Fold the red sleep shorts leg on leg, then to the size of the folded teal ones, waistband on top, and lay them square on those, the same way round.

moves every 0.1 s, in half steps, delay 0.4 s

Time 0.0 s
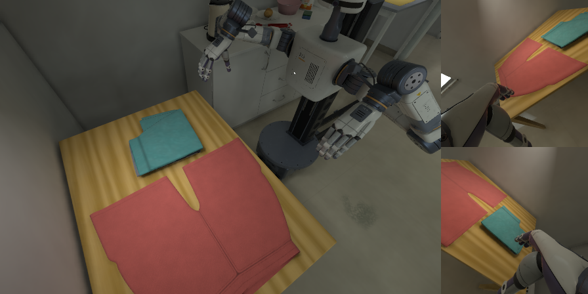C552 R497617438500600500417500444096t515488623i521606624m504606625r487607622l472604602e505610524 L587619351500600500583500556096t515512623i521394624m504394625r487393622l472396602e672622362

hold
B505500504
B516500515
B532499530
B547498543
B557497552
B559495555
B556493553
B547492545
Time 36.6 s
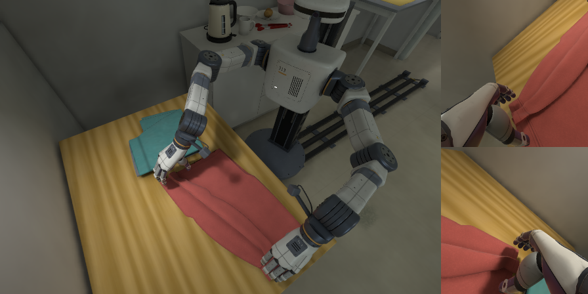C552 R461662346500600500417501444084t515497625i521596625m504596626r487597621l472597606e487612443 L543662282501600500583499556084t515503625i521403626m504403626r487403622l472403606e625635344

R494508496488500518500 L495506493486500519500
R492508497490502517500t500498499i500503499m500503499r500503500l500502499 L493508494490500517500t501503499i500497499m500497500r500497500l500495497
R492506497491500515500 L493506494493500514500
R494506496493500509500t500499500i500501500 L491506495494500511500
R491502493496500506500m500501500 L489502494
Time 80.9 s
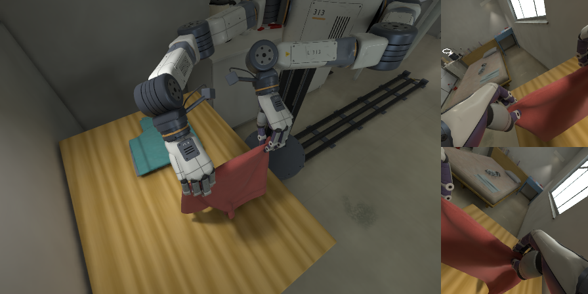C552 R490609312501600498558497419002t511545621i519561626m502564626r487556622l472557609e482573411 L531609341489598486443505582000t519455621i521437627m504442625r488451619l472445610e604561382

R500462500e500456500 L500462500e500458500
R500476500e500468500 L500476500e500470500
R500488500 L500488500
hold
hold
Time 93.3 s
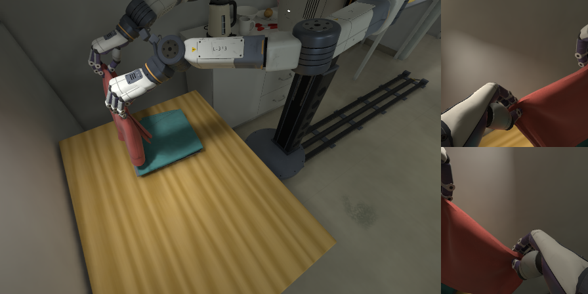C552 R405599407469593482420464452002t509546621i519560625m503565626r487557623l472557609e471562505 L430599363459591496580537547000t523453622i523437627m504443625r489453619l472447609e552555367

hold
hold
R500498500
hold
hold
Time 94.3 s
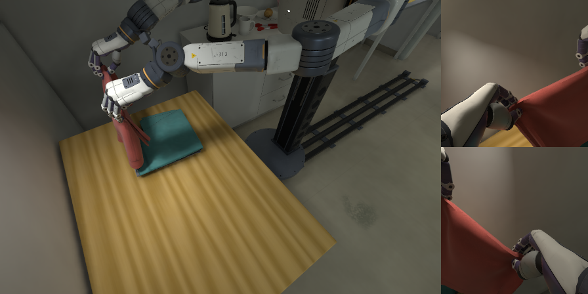C552 R405599406468593483419463455002t509546621i519560625m504565627r487558623l472557609e472562503 L429599361458591497581539544000t523453622i523437627m504443625r489453619l472447609e552556367

hold
hold
R500498500 L500498500
R494498496497500503500 L495498498499500503500
R486498493 L489500494497500503500
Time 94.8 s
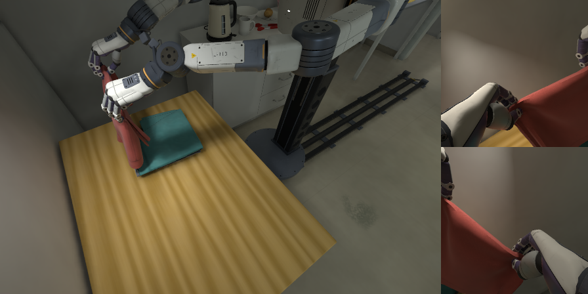C552 R405599406468593483419463455002t509546621i519560625m504565627r487558623l472557609e472562503 L429599361458591497581539544000t523453622i523437627m504443625r489453619l472447609e552556367

R481502491496500506500 L484502492496500506500
R480502489496500506500e503498486 L480502489496500506500
R480504489495500509500 L478502488497500508500
R480502489495500509500 L478502488497500508500
R481506491495502509500 L480506489495500509500
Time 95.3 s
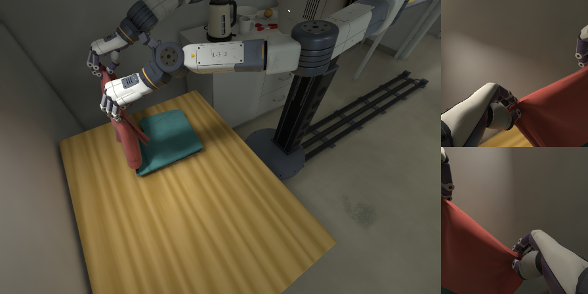C552 R404599405466592482419462455002t509546621i519560625m504565627r487558623l472557609e472563502 L428599360457590496580541544000t523453622i523437627m504443625r489453619l472447609e551556368

R481506491495502509500 L481508491495500509500
R481510491495500509500 L483508490495500509500
R484512494497500508500 L484510492497500508500
R491512493497500508500 L489512494497500508500
R494512496 L492516497
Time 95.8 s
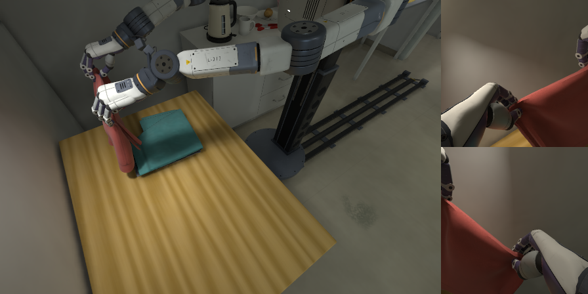C552 R398600402461590479421456457002t509546621i519560625m504565627r487558623l472557609e473563498 L423600357452587494578546542000t523453622i523437627m504443625r489453619l472447609e547559374

R497518499498500505500 L499518498498500505500
R503526501497500503500 L503524501
R506536504497500503500 L508534503497500503500
R509540505 L508540503
R512540508 L511542506
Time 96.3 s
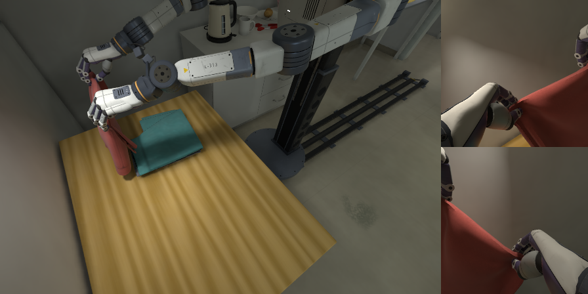C552 R395603400456587476424450458002t509546621i519560625m504565627r487558623l472557609e474566495 L419603356446584491575552541000t524453621i523437627m504443625r489453619l472447609e544563379

R516536508 L514536507e514520488
R521530513 L522530510e525518472
R526526515 L527526513e529520466
R531524517e498512531 L533524517e536524461
R536522518e498512531 L536522518e537524463
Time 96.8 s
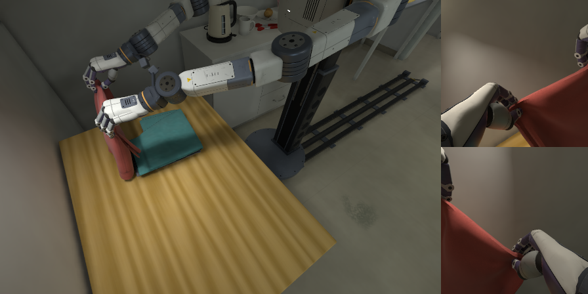C552 R396611401454585475425448459002t509546621i519560625m504565627r487558623l472557609e475572496 L420611356445583490574554540000t524453621i523437627m504443625r489453619l472447609e546569379

R534522518e498512531 L536520518e536522466
R533522517 L534522518e534524473
R530522516 L531522517e528522478
R528522516 L528524514e525520483
R526522515 L525522513501500502500e522518486
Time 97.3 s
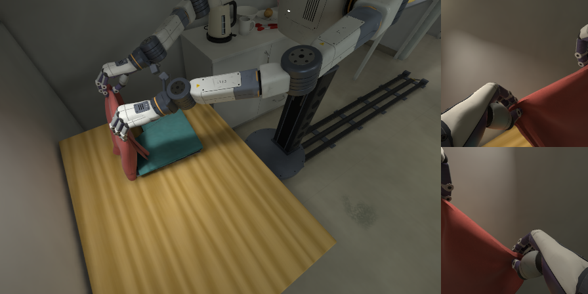C552 R402618404454585475425448459002t509546621i519560625m504565627r487558623l472557609e475576502 L427617360445583490574554540000t524453621i523437627m504443625r489453619l472447609e553574372

R525520513498500501500 L525522513
R524520512 L525518513
R522520512 L524518512
R522516510 L522518510498500501500
R520516511501500502500 L519516509
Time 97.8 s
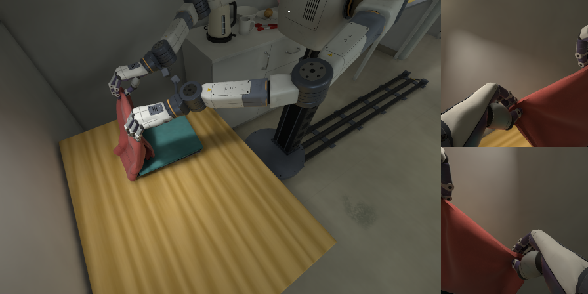C552 R410623408454585475425448459002t509546621i519560625m504565627r487558623l472557609e475580509 L434623363444583490574555540000t524453621i523437627m504443625r489453619l472447609e559579366

R517514510 L519514509
R515514511 L516510508501500502500
R514512507498500501500 L514510507
R513510505 L511510506
R508506503 L508506503
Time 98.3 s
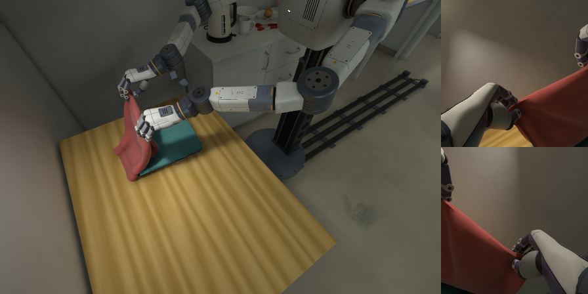C552 R415628411453585475426447459002t509546621i519560625m504565627r487558623l472557609e476583512 L439627366444582489573555540000t524453621i523437627m504443625r489453619l472447609e564583364

hold
hold
hold
hold
hold
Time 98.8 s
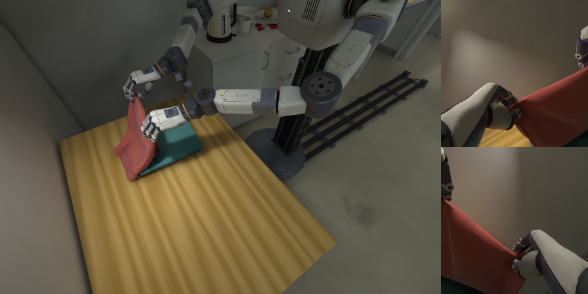C552 R418630412453584474426446460002t509546621i519560625m504565627r487558623l472557609e477585515 L442630368443582490573556540000t524453621i523437627m504443625r489453619l472447609e567586363

R503502503501500502500 L503504503498500501500
R509506507 L509508505
R515512509 L514512507
R515512511 L516512506
R517514510 L517514510
R520516511 L519514509499500503500e513510495
R522518510499500503500e503506512 L522518510
R522518512 L524520512
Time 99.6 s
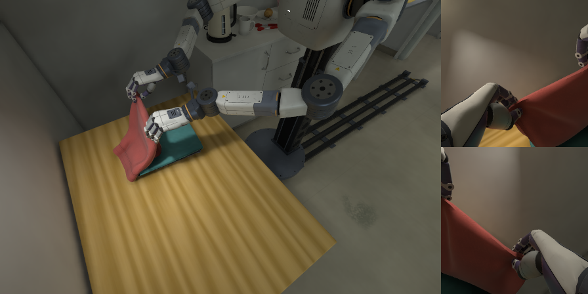C552 R420632414452584475426446459002t509546620i519560625m504565627r487558623l472557609e478586516 L445632369443582489573556539000t524453621i523437627m504443625r489453619l472447609e568588363

R525520513 L525522513
R526520515 L525520513
R526522515 L527522513499500503500
R526522515499500503500 L528522514
R530524514 L528524516
